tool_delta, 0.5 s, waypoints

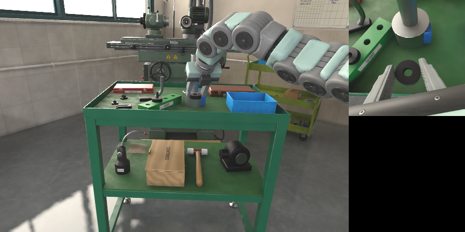R 85 226 849, -11 77 63, 99 0 17, 46. Base. Camera 316, 1 35 93, 100 -2 0

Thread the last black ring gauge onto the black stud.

R534392506510501488490 B500500500
